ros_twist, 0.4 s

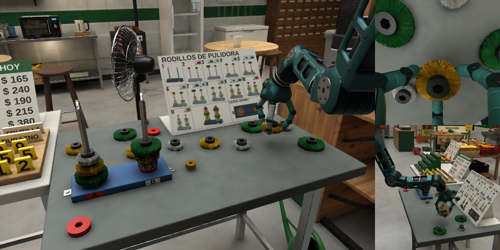R 430 -297 69, 0 -1 -100, -99 16 -1, 63, tips 0 -39 152, 35 20 152, -34 20 152. Base. Camera 20 446 452, 68 -60 -42, -67 -74 -2

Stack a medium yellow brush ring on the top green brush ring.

twist: {linear: {x: 0.055, y: 0.161, z: 0.155}, angular: {x: 0.01, y: 0.01, z: 0.33}}
gripper: {position: 0.049}
thumb: {thumb_x: 0.000, thumb_y: 0.000, thumb_z: 0.000}
index: {index_x: 0.000, index_y: 0.000, index_z: 0.000}
middle: {middle_x: 0.000, middle_y: 0.000, middle_z: 0.000}
cmd_vel: {linear: {x: 0.000, y: 0.000}, angular: {z: 0.000}}
